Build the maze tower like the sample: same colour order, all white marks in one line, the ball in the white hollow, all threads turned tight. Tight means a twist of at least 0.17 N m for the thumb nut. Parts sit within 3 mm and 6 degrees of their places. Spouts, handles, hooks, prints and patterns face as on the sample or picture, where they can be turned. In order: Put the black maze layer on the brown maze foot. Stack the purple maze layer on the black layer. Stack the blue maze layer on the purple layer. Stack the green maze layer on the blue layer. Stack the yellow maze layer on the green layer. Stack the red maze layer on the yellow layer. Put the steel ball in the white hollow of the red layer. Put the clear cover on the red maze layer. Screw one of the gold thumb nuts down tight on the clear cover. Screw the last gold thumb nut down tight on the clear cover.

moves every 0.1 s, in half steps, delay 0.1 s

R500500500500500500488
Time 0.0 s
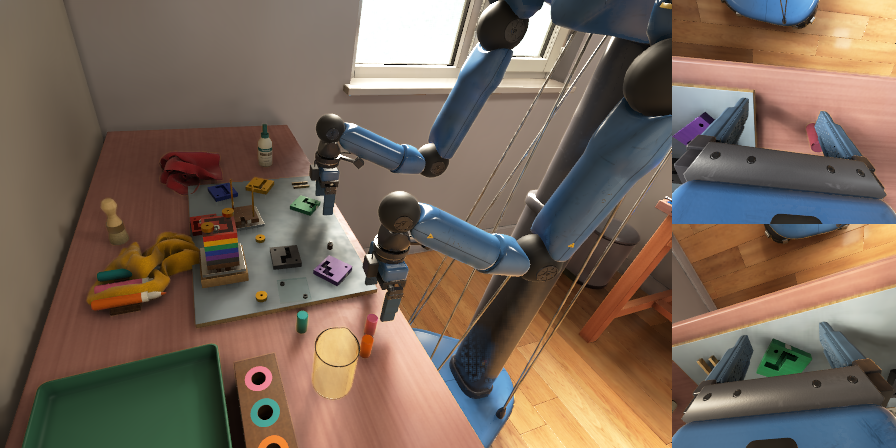C536 R503651482500600500525500403094e579614496 L536651391501600501524501403094e612616395

R500494500499502502500 L502500501500500502500
R498488499498506509500 L507502502499500504500
R495480489497514511500 L524512504499502504500
R490470478496524509500 L543520508499504504500
R484472463495536503500 L563530513500506506500
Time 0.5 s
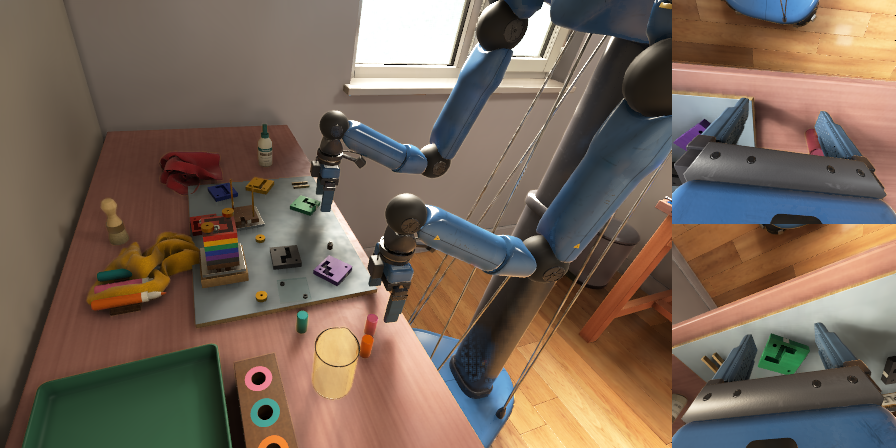C536 R502647481494600499516500401082e580615496 L540653391498600500523501403094e616616395

R478482446491548496500 L576538516500508508500
R475488434487552491500 L585544518501508510500
R475490432484552487500 L592550520500508508500
R475492434484552485500 L605566523505504503500
R504498501500498502500 L500498498500500500500 B500500500
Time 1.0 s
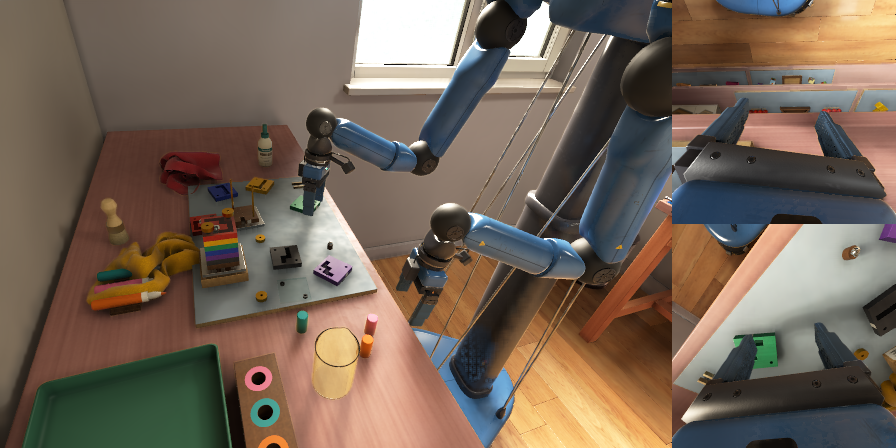C536 R495644465498599490470490405082e571611492 L559661396487599496513498401094e643615395

hold
L474478496504496499500
L497502503
hold
L500498498
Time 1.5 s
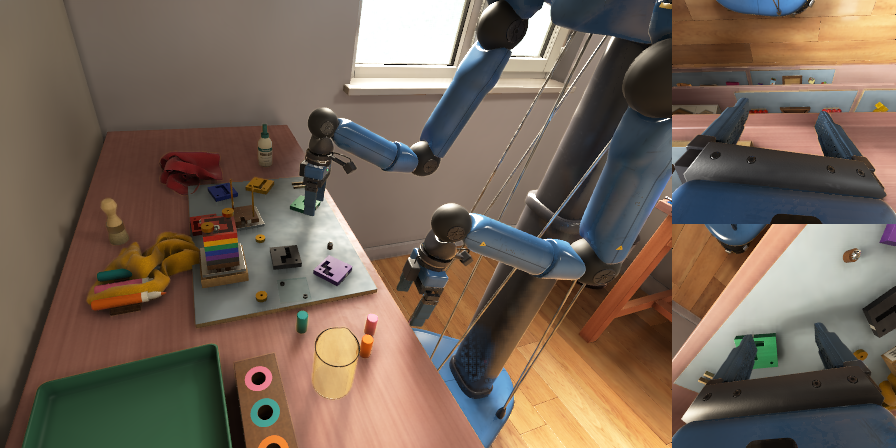C536 R496643467497600491476491403082e571612492 L555658395485599496514499401094e643616395

R500496494500504498500 L508492498
R499496486499510496500 L518484498500498502500
R491496471499524494500 L527468493499494504500
R483496457495536489500 L531448484500488508500
R478492446492544484500 L522432464500480515500
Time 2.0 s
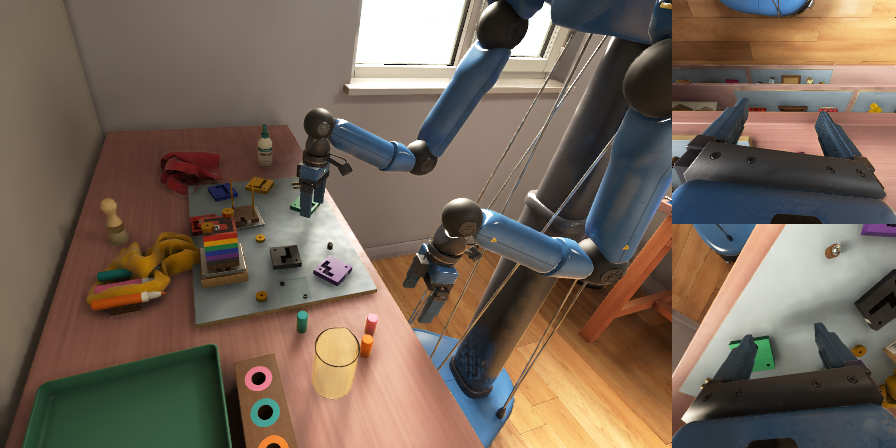C536 R495643462499600491463491408082e568610490 L559652393483598496517499402094e646615395

R478492437491550480500 L507426445499474519500
R478492436490552476500 L497428431499472519500
R478492437489552474500 L490434420497472521500
R478490436486552477500 L484444413495470522500
R475490432482552480500 L480452406493470520500
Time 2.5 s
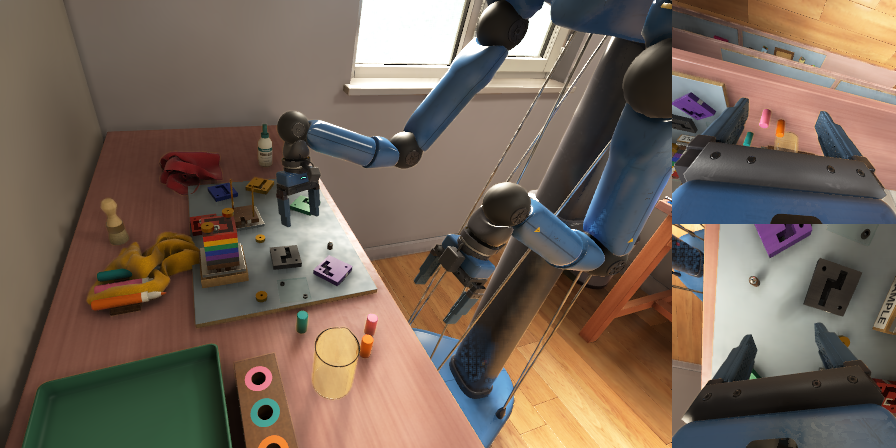C536 R488641445514597478423497437082e555603484 L560633375467594489541504409094e649614401

R473496433482550484500 L481462408493472520500
R473506435483544490500 L482466412492474518500
R479516450488532493500 L485474432493480514500
R486524469493518498500 L489484457494486510500
R494518485496508501500 L495492479
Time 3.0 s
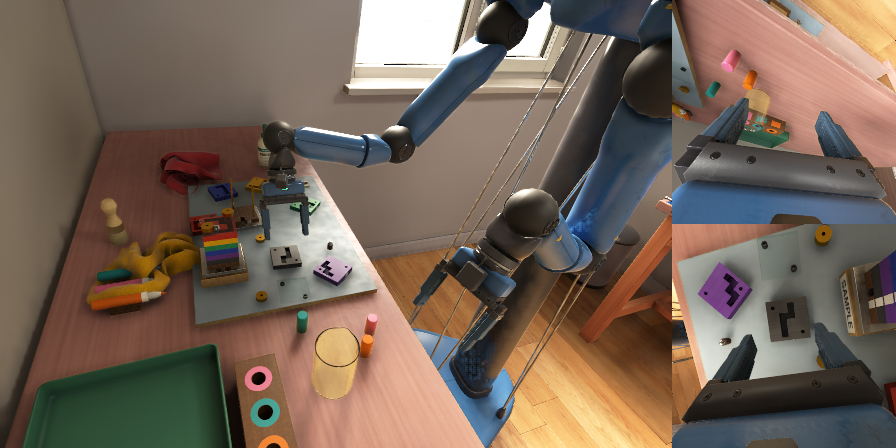C536 R481642428513590459404501471082e548598481 L555624353456586475561508421094e639616403

R500506498498502500500 L499498494498498500500
hold
hold
R500510500
R500520498
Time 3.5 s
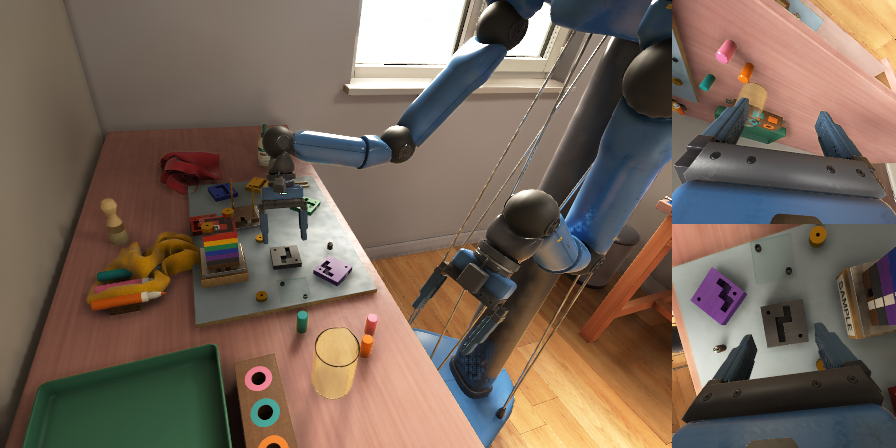C536 R481644427512590458404500473082e548598480 L554623352456585473562507422094e638616403

R500524498
R500526498
R500524500
R500518500
R500508500
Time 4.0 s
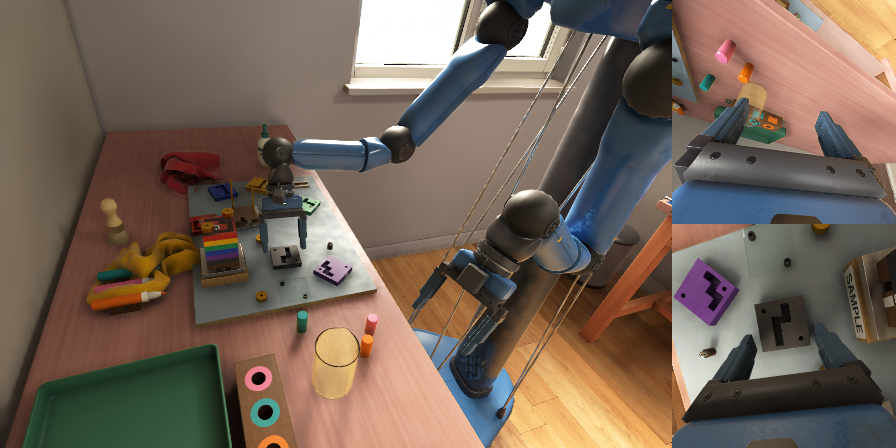C536 R481651427512590458404501473082e548598480 L554623352456585473562507422094e638616403

hold
R502500500499500502460
R502500500500500502460
R500500500500500500460
hold
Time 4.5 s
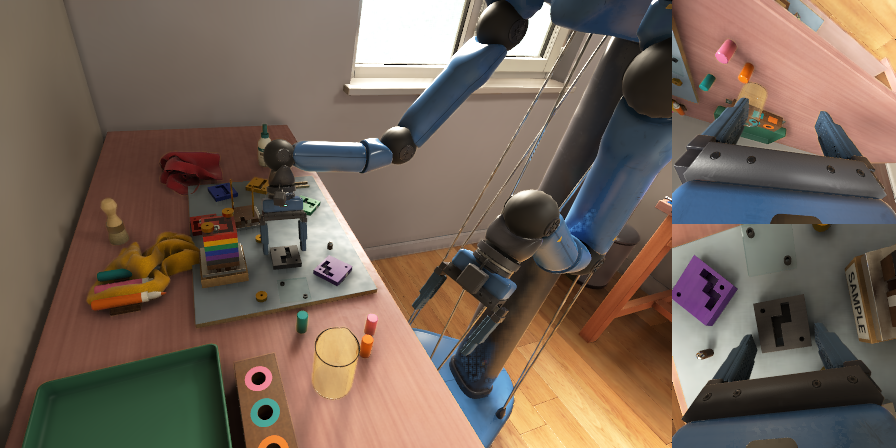C536 R481652427511590458404500473081e549598480 L554623352456585473562507422094e638616403

R500498500500500500460
R500498500500500500490
R500500500500500500490
R500500502500500500490
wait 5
R500486500500496500500
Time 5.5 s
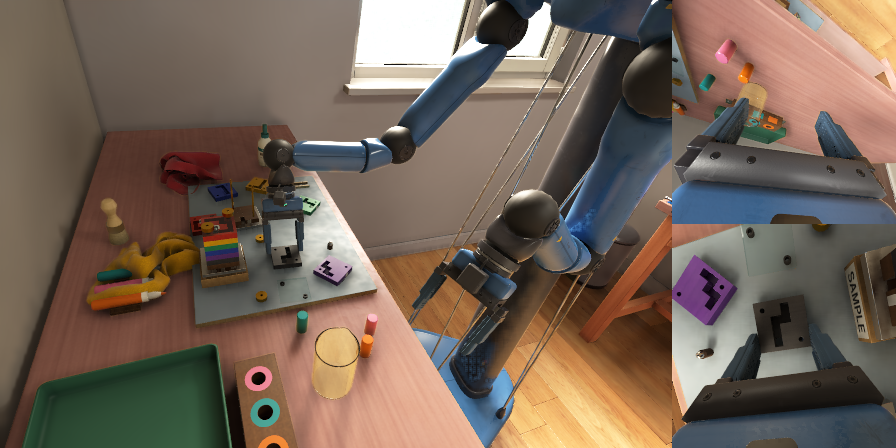C536 R481652427512590458404500473067e549598480 L554623352456585473562507422094e638616403

R502472500500486500500
R502464501500468500500
R501460506500452500500
R498460509500446500500
R496462509500444500500
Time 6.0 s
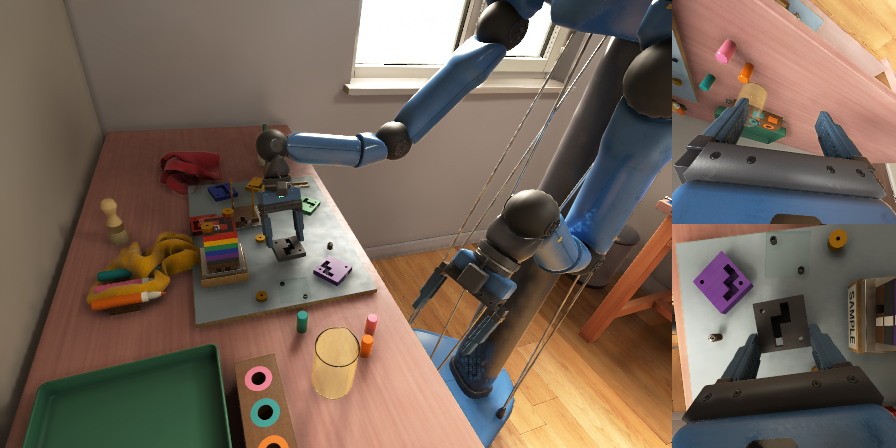C536 R481644428521590461412499452067e544594479 L554623352456585473562507422094e638616403

R495464512500444500500
R495466514500444500500
R493470514500444500500
R489472515500444502500
R486474518499446504500
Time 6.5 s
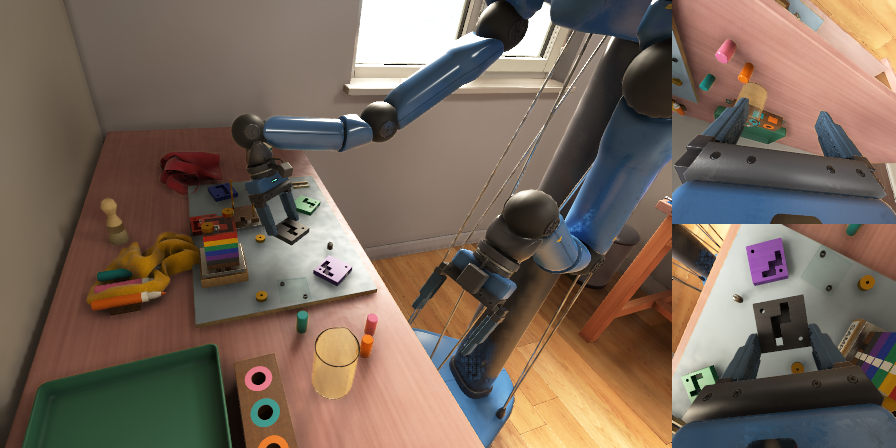C536 R480635431538590478450499413067e532580473 L554623352456585473562507422094e638616403

R486476518500446508500
R484478518499444511500
R482480517498444509500
R482482517500446508500
R482480517501446510500
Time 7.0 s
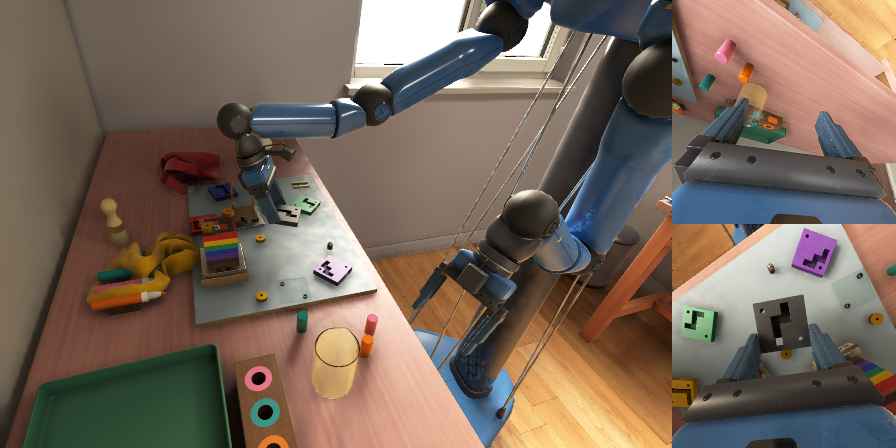C536 R475629436538592498502497400067e526568469 L554623352456585473562507422094e638616403

R482480519502444510500
R481480521504444507500
R480480519505444505500
R480480519507444502500
R478480520506444500500
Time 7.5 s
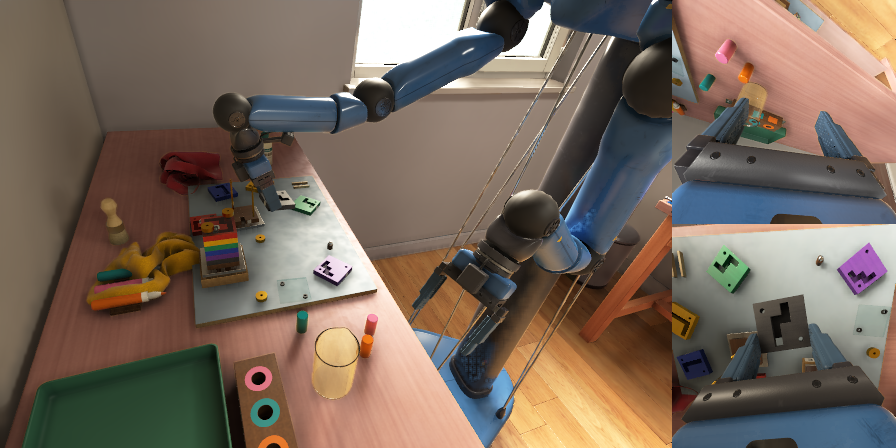C536 R470623441527595518553501415067e526566465 L554623352456585473562507422094e638616403

R478478518508444498500
R478478518509446496500
R478478520507446496500
R478478520507444494500
R478480520507444494500
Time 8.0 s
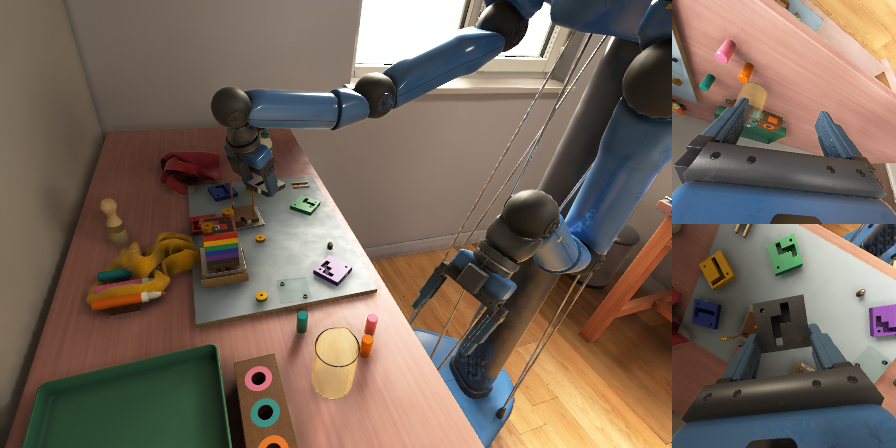C536 R464618447514592536589504454067e526563462 L554623352456585473562507422094e638616403

R476480518507444494500
R474482519505444495500
R470484520503446497500
R469492522501446498500
R469512518500450500500
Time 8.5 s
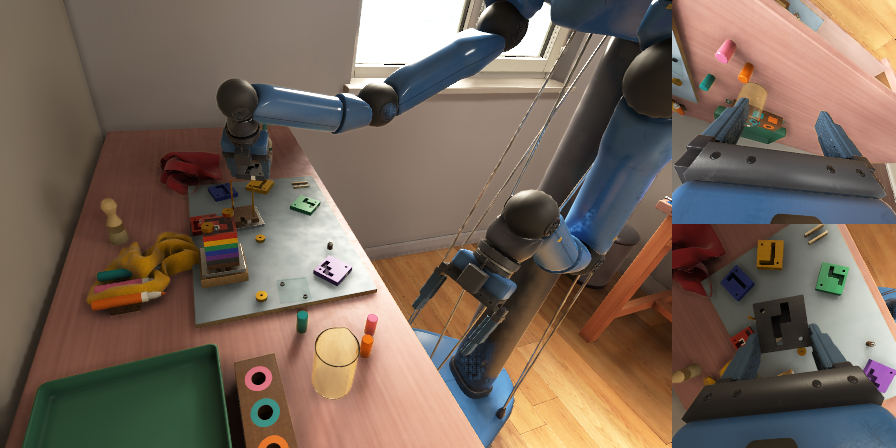C536 R456612452497590544600500506067e529568463 L554623352456585473562507422094e638616403

R477530514500458500500
R487534507500470500500
R496528501500482500500
R500516498500492500500
hold
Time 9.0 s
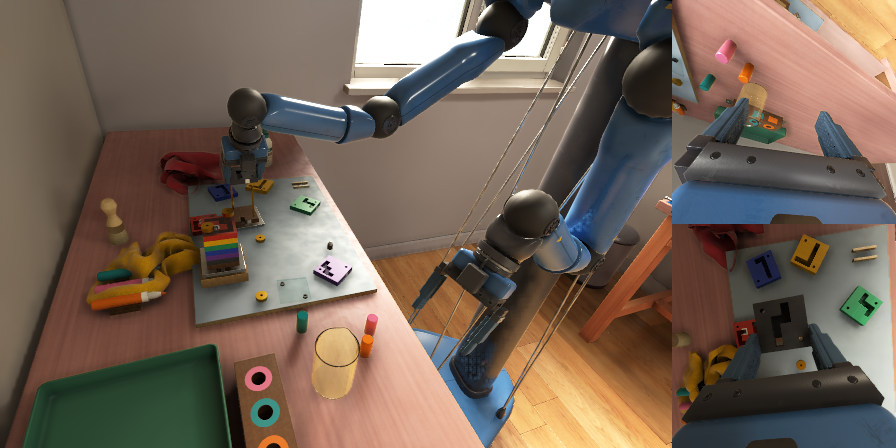C536 R451619455483590540592499540067e532576467 L554623352456585473562507422094e638616403

R502500500
hold
hold
hold
R500500500500498502500
R500504500
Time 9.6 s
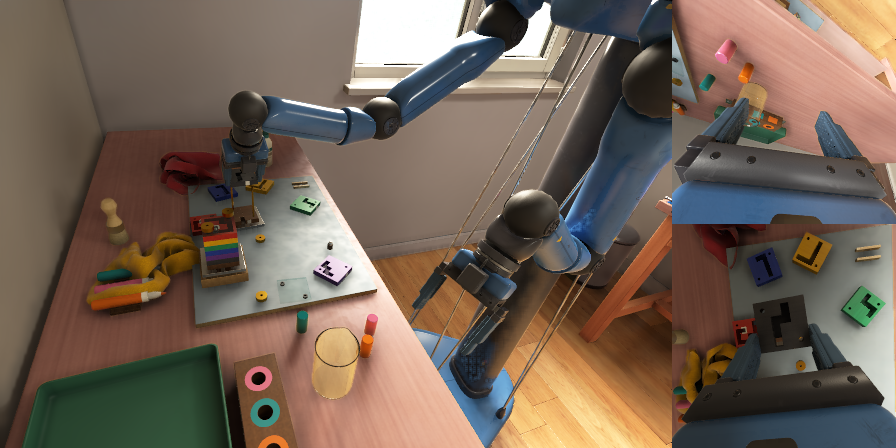C536 R451619455482590540591500541067e533577467 L554623352456585473562507422094e638616403

R500506500500498500500
R498508500
R498508500
R500510502
R500510502
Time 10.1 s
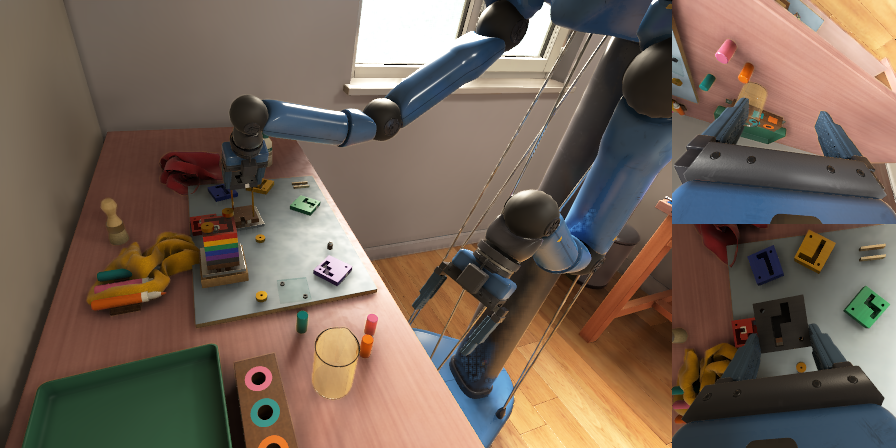C536 R451622455481590540591500542067e533577467 L554623352456585473562507422094e638616403

R500508500
R500506500
R500504500
R500504500
hold
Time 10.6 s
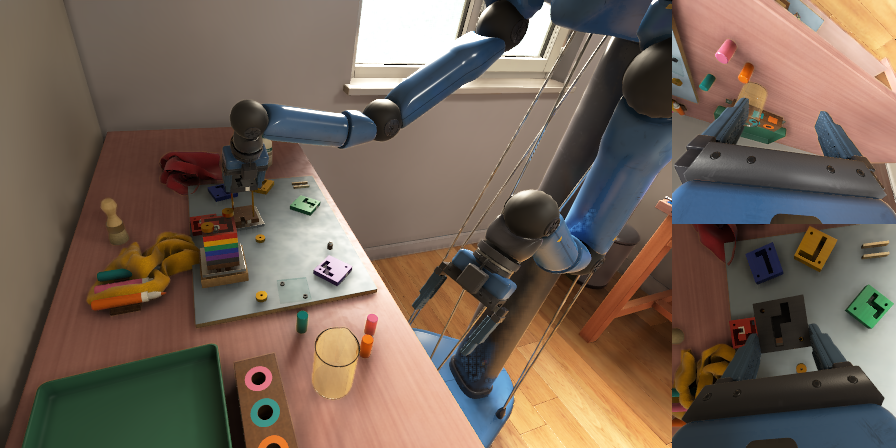C536 R451624455481590540591500542067e533578467 L554623352456585473562507422094e638616403

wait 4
R502500500
R502502500
R502506500
R502506500
R500506500
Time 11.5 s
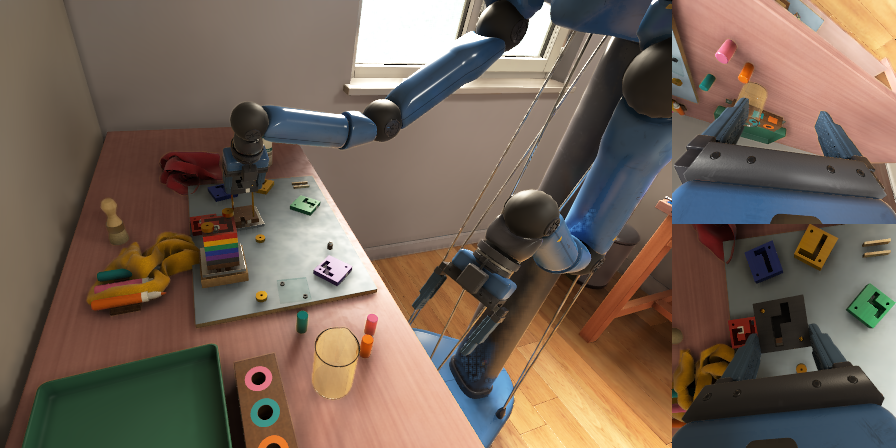C536 R451625455481590540591500542067e533578467 L554623352456585473562507422094e638616403

R500506500
hold
hold
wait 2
R500512500
R500528500
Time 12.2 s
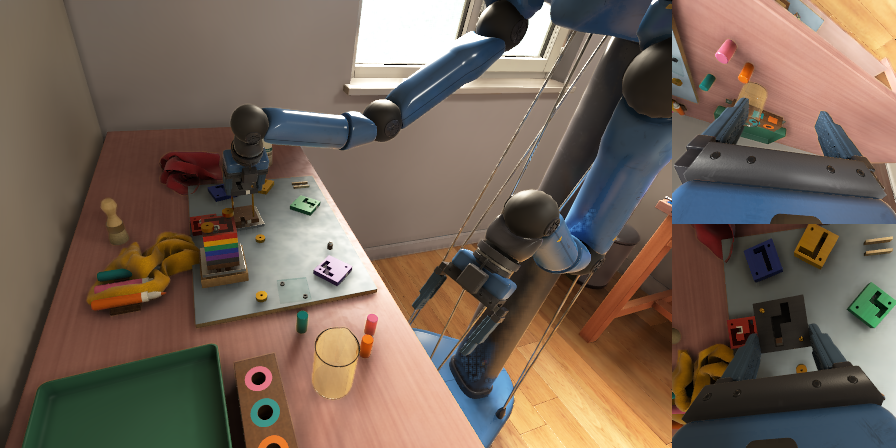C536 R451626455481590540591500542067e533578467 L554623352456585473562507422094e638616403

R500544500
R500556500499500502500
R500562500
R500558500
R500542500
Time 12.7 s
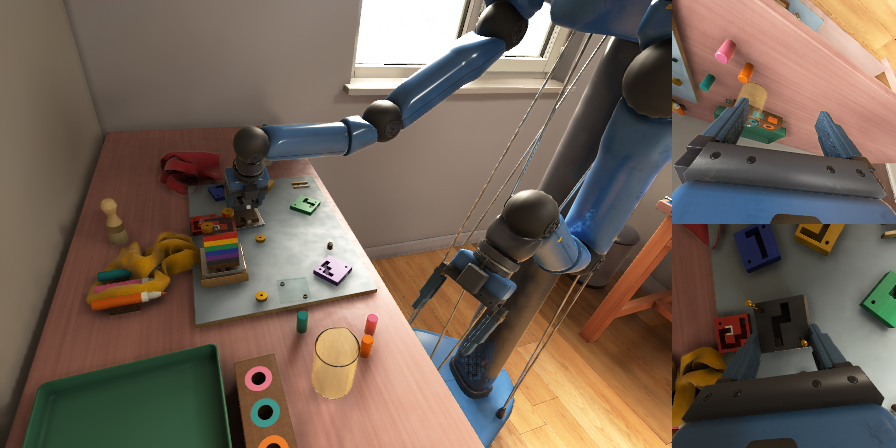C536 R451639455481590540591501542067e534578467 L554623352456585473562507422094e638616403

R500526500500500500512
R500512500
R502504500
hold
hold
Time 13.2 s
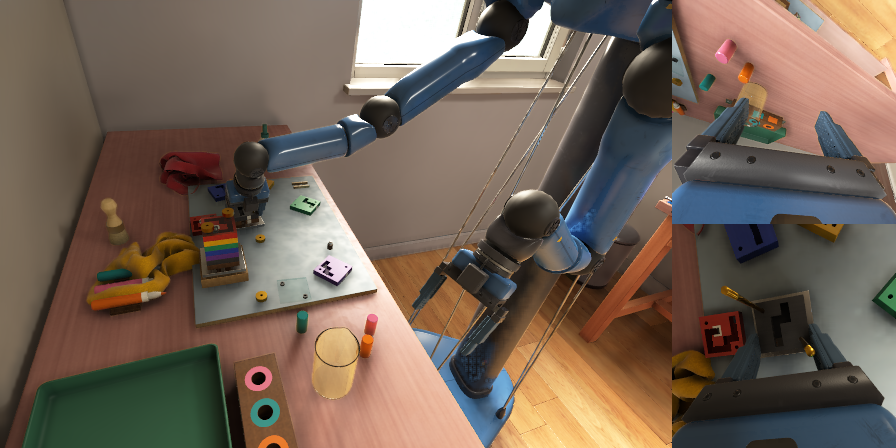C536 R451646455481590540591501542067e532576466 L554623352456585473562507422094e638616403

hold
hold
hold
R500484502
R500466500
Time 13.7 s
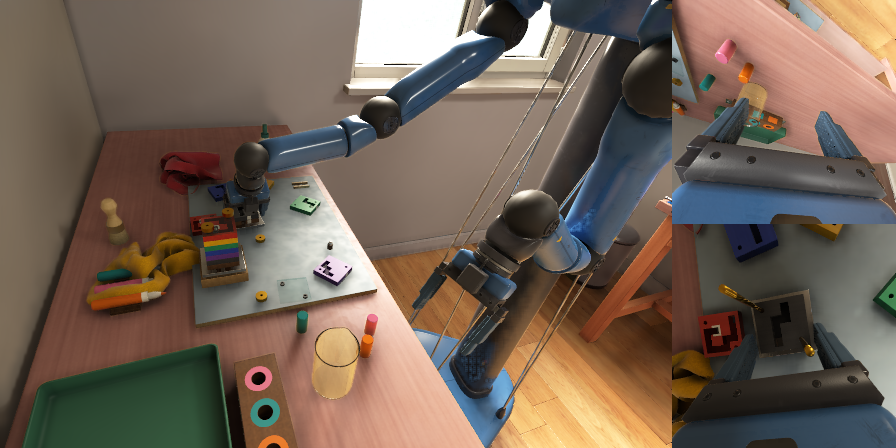C536 R451646455481590540591501542079e532576467 L554623352456585473562507422094e638616403

R500440500
R500418500
R502410500500498500500
R506418499500496500503
R520446489502494500500
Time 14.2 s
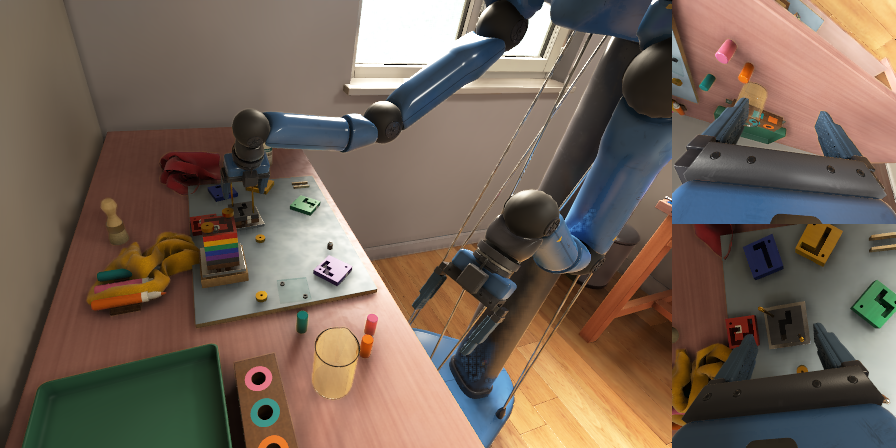C536 R451626455480590539590501543079e534579468 L554623352456585473562507422094e638616403

R535476477502490500500
R557502463502484500500
R575520452502480500500
R583528446502478500500
R585528445502478500500 L502498500
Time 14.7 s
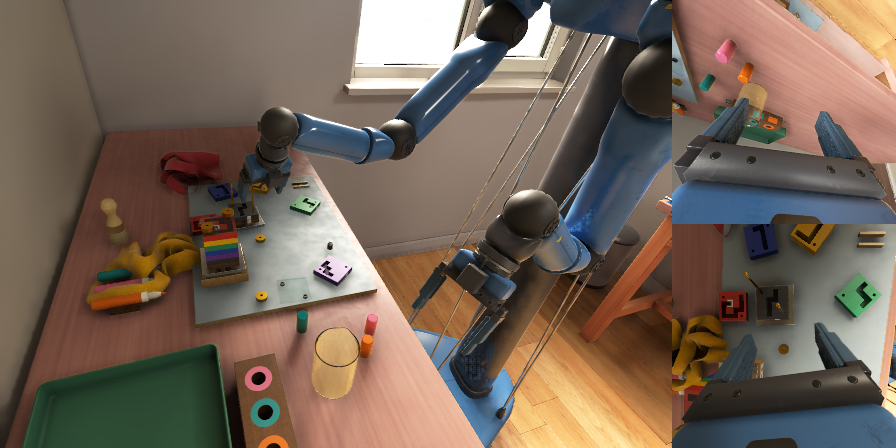C536 R465624445475589537583501556082e544589466 L554623352456585473562507422094e638616403

R585528445502476500500
R585528445500476502500
R585528444500476500500
R585528444502476500500 L500500500
R587528443502478500500
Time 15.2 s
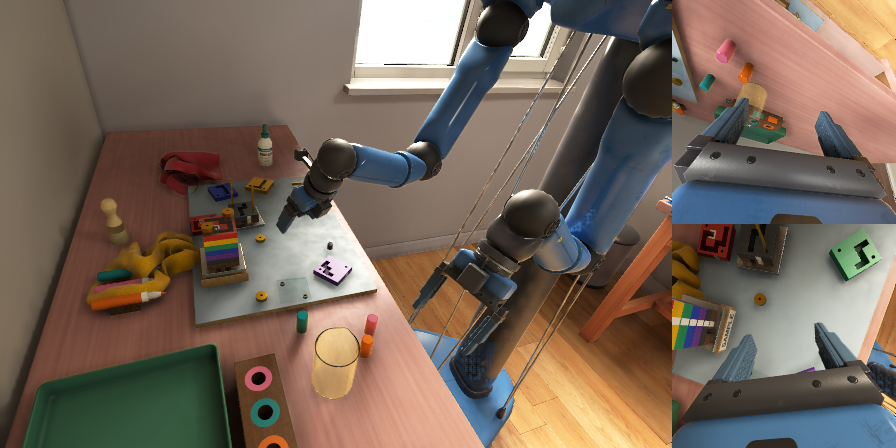C536 R489632429466589531568500574082e563601465 L554623352456585473562507422094e638616403

R585530445500478500500
R576534450500480500500
R562536460500484500500
R541534473
R521528486500496500500
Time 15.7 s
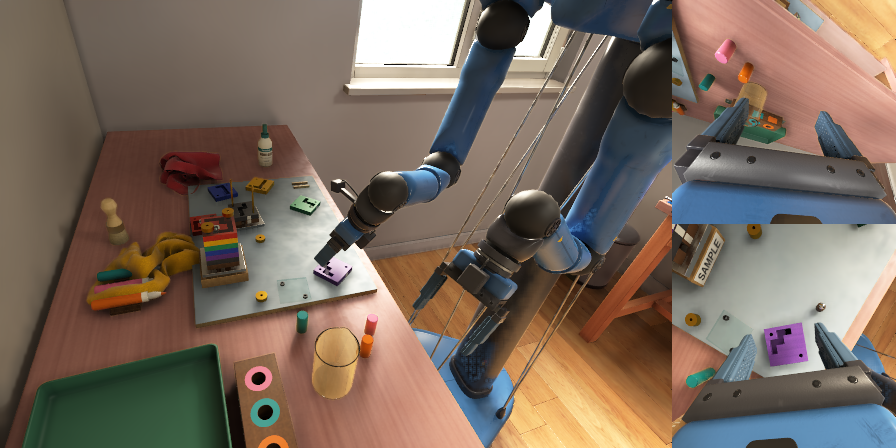C536 R510641416460588525553500585082e576606466 L554623351456585473562507422094e638616403

R509516496
hold
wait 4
R500498500
hold
hold
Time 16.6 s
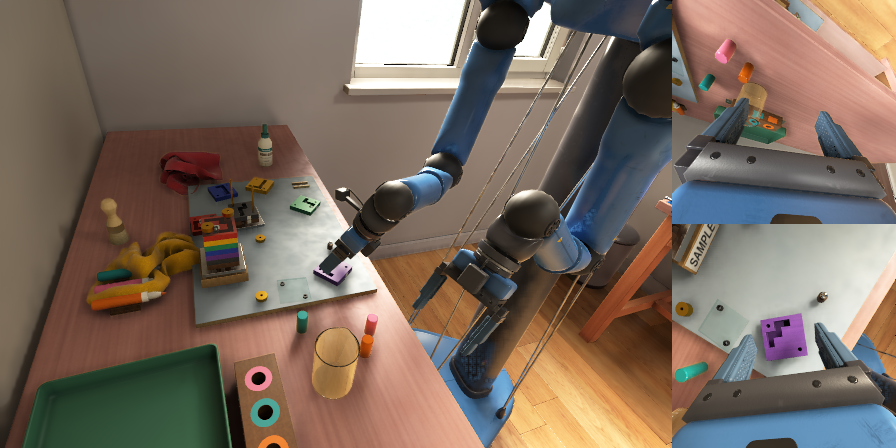C536 R511644415460588525552500585082e578607466 L554623351456585473562507422094e638616403

hold
R500508498
R499518496
R500526498500502500500
R500528498
R500524498
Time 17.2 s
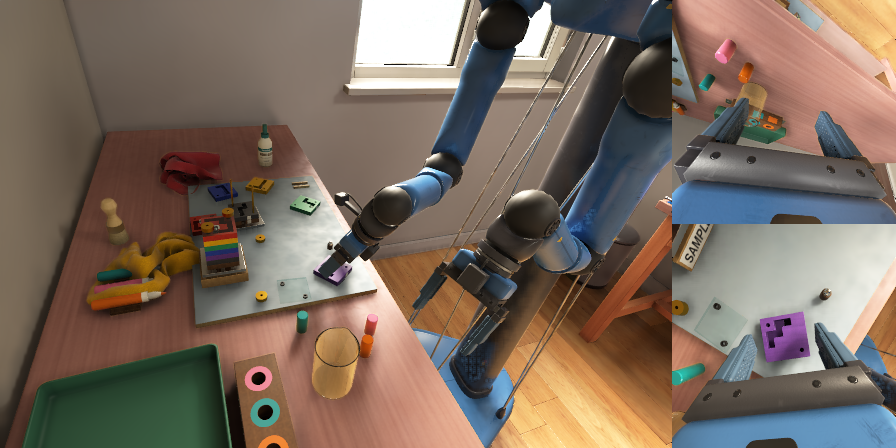C536 R511647414460588525553500585082e578607466 L554623351456585473562507422094e638616403

R502518500
R502510501
hold
hold
R500500500500500500460
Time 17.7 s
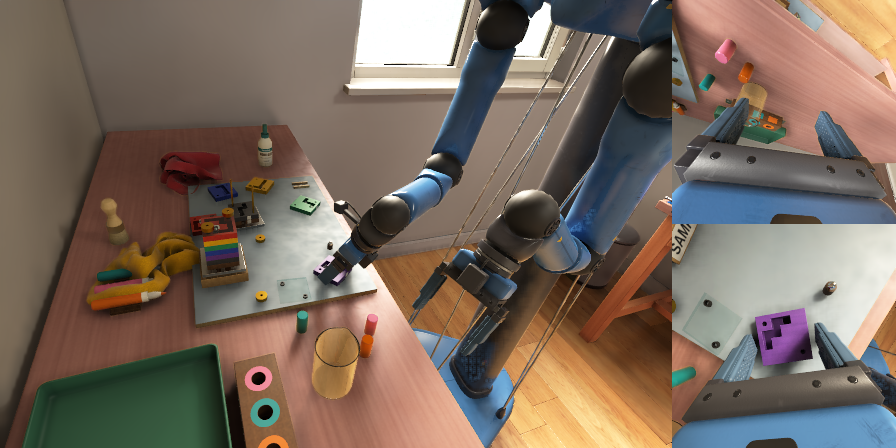C536 R511652414460588525553500585082e578607466 L554623351456585473562507422094e638616403

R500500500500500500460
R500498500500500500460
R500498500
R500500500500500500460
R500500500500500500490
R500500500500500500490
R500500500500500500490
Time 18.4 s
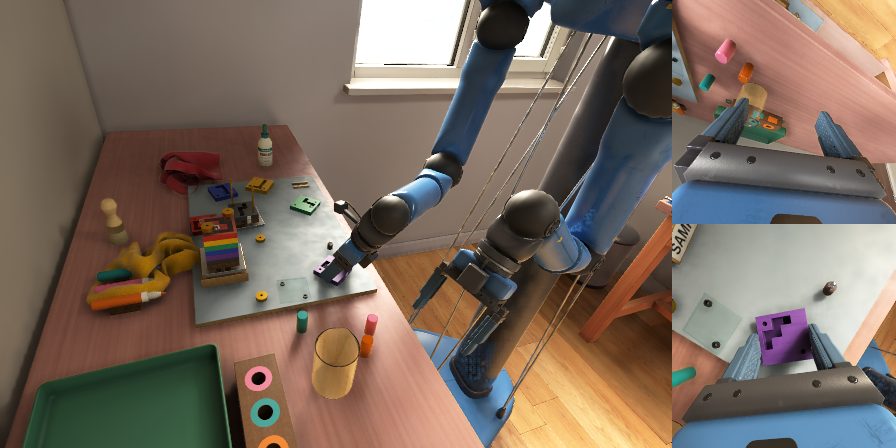C536 R511652414460588525553500585067e578607466 L554623351456585473562507422094e638616403

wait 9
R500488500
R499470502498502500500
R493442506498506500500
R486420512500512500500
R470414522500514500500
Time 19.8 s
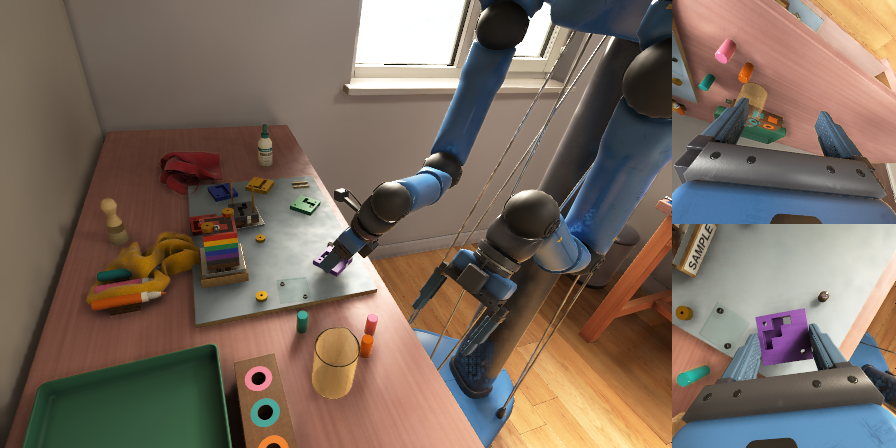C536 R510642415461588525556501583068e577607465 L554623351456585473562507422094e638616403

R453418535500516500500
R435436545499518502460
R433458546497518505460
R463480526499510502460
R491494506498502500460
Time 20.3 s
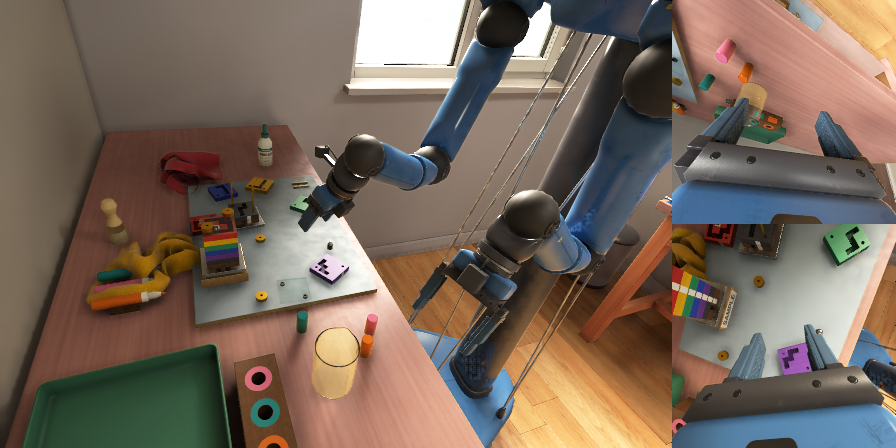C536 R496625425464588530568503573049e568602463 L554623351456585473562507422094e638616403

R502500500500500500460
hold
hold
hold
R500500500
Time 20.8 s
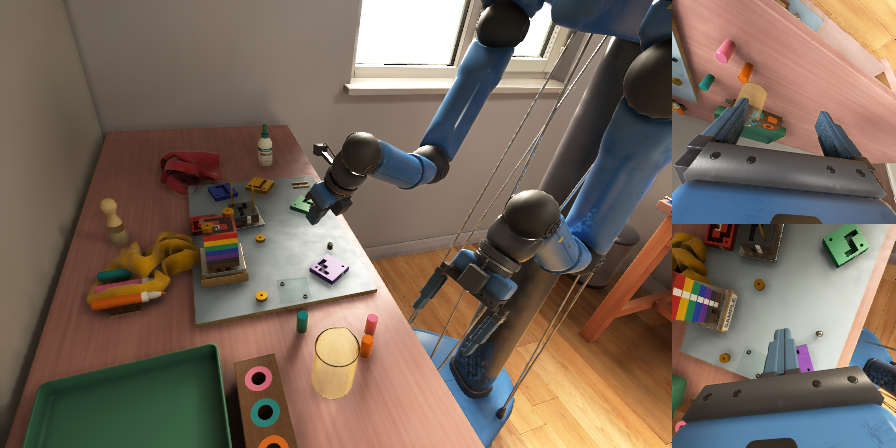C536 R496625425464588530568503573000e567602463 L554623351456585473562507422094e638616403

R500500500500500500540
R500500500500500500540
R500498500500500500540
R500498500500500500540
R500500500500500500540
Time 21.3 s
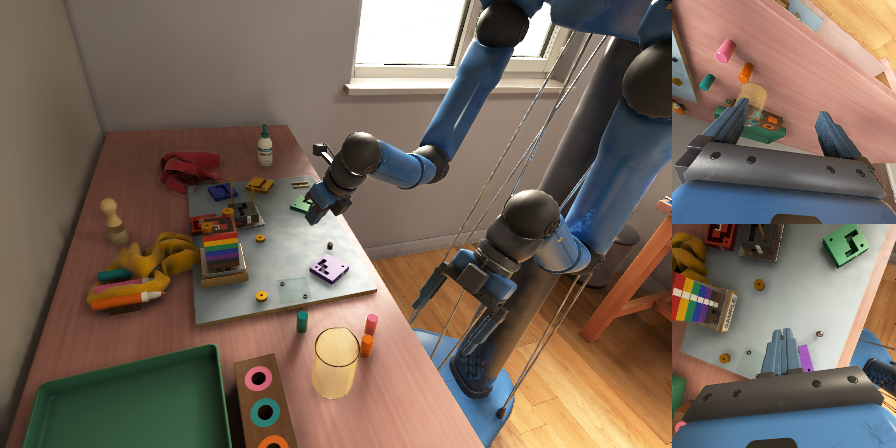C536 R496625425464588530568503573009e567602463 L554623351456585473562507422094e638616403

R500500500500500500540
R500500502500500500540
R500500502500500500538
hold
hold
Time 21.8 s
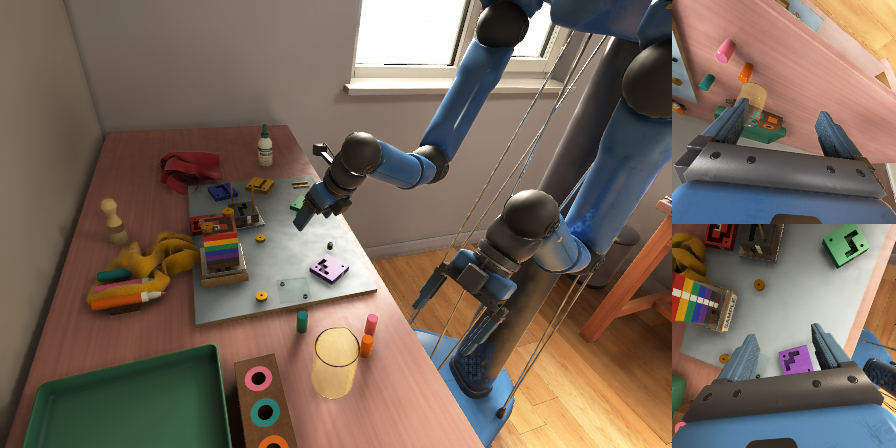C536 R496625425464588530568503573081e567602463 L554623351456585473562507422094e638616403

hold
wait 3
R509508494500498500500 L490492494497500505500
R517520487500496500500 L478482487491500513500
R531538478502492500500 L463464476486500524500
R542554469503488497500 L449444468478500536500
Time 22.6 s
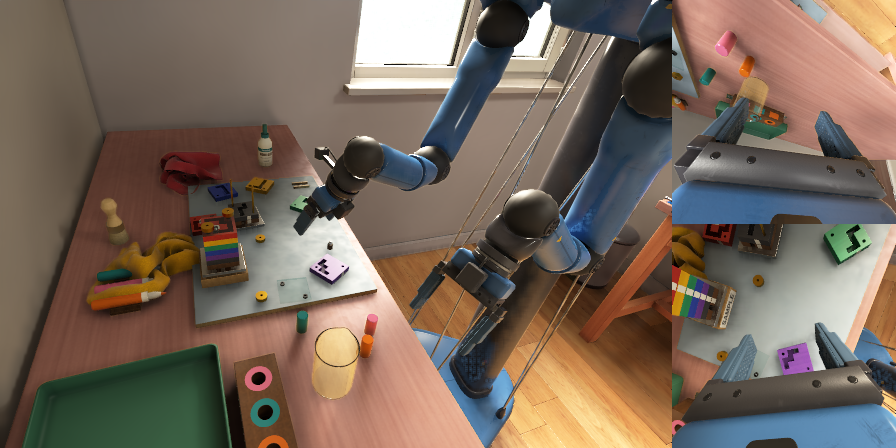C536 R498627424464588529567503574083e568603463 L552622350452582470562508422094e638616402

R545560466503488497500 L439424464472500544500
R542560469502490500500 L439412464471502547500
R530546478500494500500 L449410470472502546500
R515528488 L464418478475500541500
R507514494 L476438487481500530500
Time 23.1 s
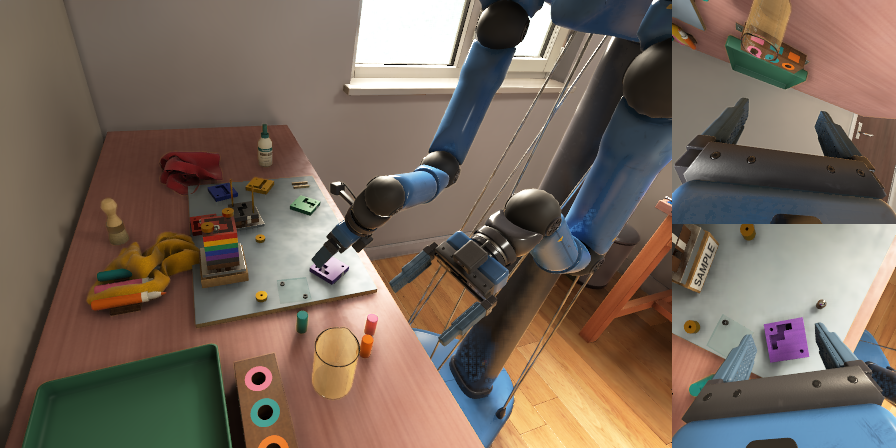C536 R508642416462588528560500580083e575605464 L536601341425549455557513419094e638616402

L488460493488500517500
L495482497494500510500
hold
hold
hold
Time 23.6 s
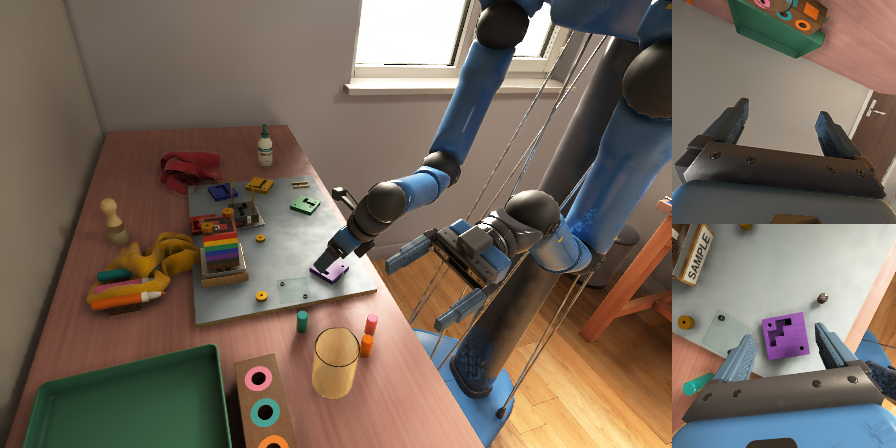C536 R509644415462588528560500580083e576606464 L533592339419531451555514418094e639616403

R500508502
R500518502502498500500 L500498500
R500524500
R500526500
R500524500
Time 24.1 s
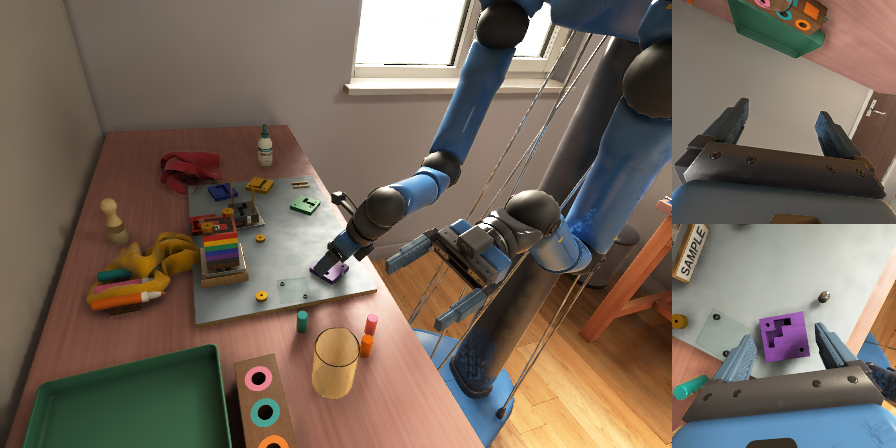C536 R509647415462588528559500581083e576606464 L533592339419531451555514418094e639616403

R500518500
R500508500
R500502500
hold
R500500500500500500460
R500500500500500500460
R500498500500500500460
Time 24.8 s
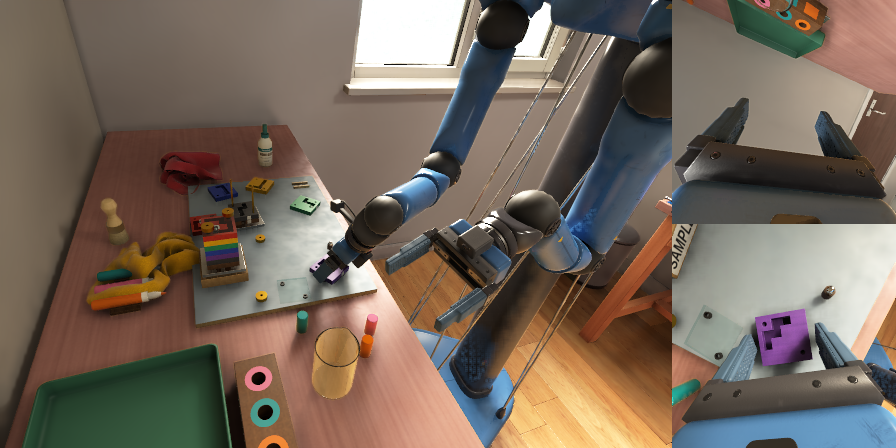C536 R509652415462588528559500581083e576606465 L533592339419531451555514418094e639616403

hold
R500500500500500500460
R500500500500500500460
R500500500500500500490
R500500500500500500490
R500500500500500500490
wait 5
R500486500
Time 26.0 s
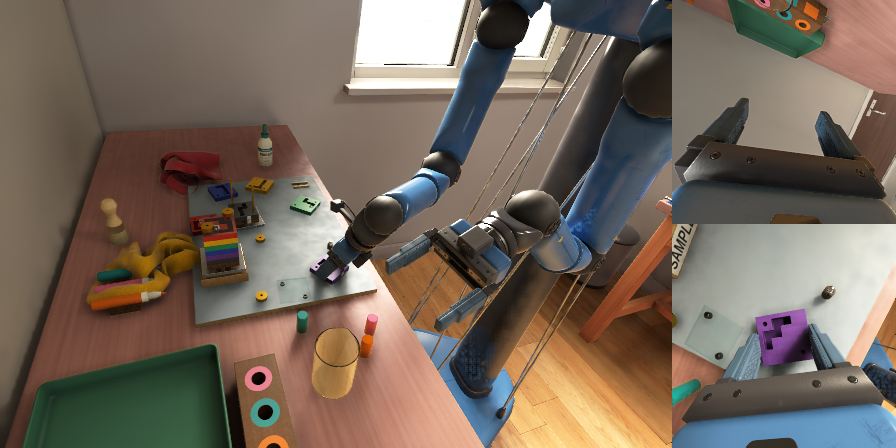C536 R509652415462588528559500581067e576606464 L533592339419531451555514418094e639616403

R500470502500502500500
R495444505500506500500
R486422510500510500500
R472414519498512500500
R457418534499514502500
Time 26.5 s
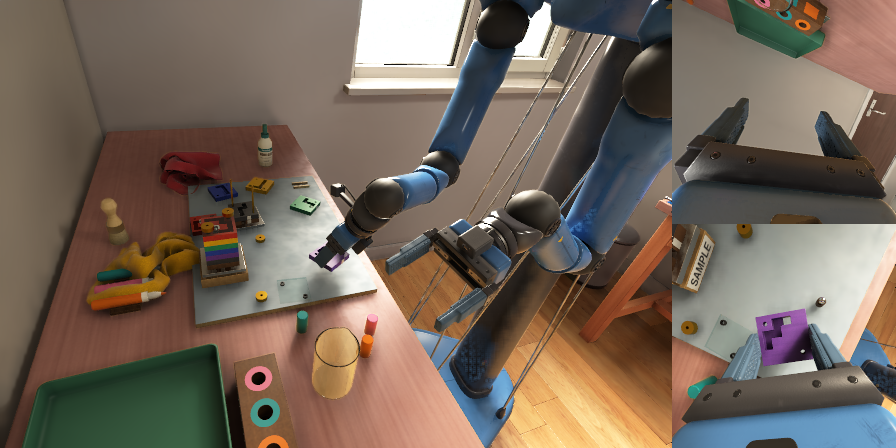C536 R508640416463588529562500578067e574605463 L533592339419531451555514418094e639616403

R439434544497516503500
R426452552497518503500
R422468557499518502500
R418478560502518500500
R418482560503518497500
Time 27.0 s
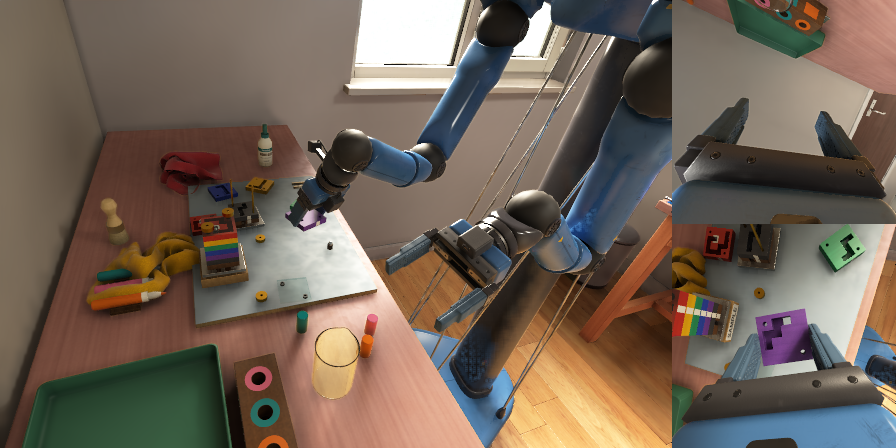C536 R491623429466588532574503567067e563600463 L533592339419531451555514418094e639616403

R418480560503518497500
R418480560501518498500
R418480560502520500500
R420480557500518502500
R422482557500516502500
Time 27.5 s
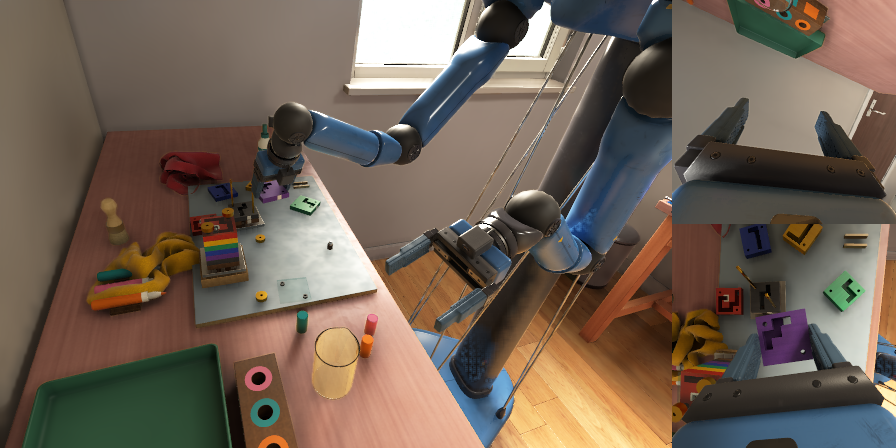C536 R468618446476588540585499553067e546589465 L533592339419531451555514418094e639616403

R430492551500514500500
R444502539498512500500
R463512526
R479516514500502502500
R491512506
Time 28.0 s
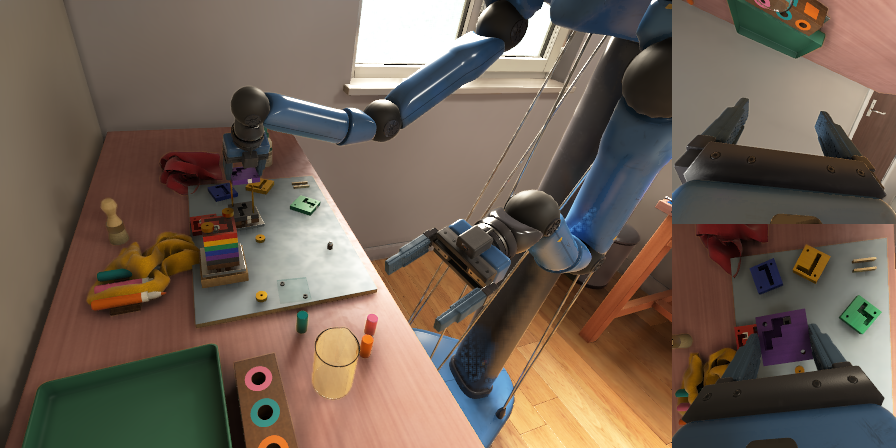C536 R450618459481589542591500542067e533578468 L533592339419531451555514418094e639616403

hold
hold
hold
hold
hold
R500502500
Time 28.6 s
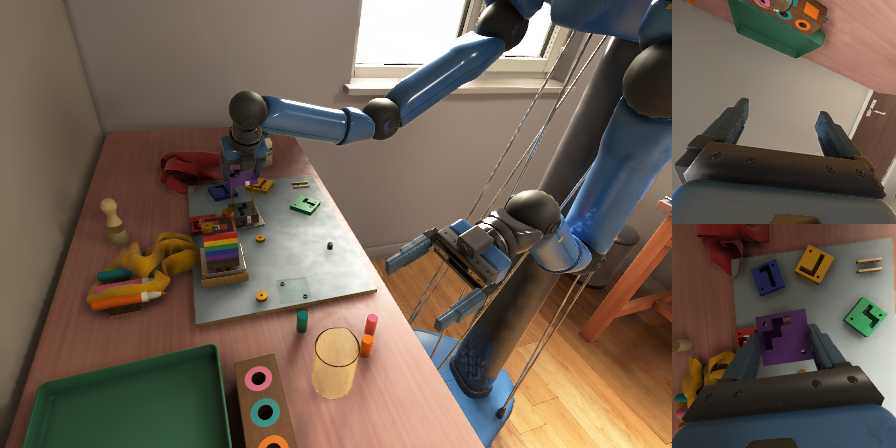C536 R449619459480588543591500542067e533577468 L533592339419531451555514418094e639616403

R500504498
R500506498
R500508500
R502508500
R500508500
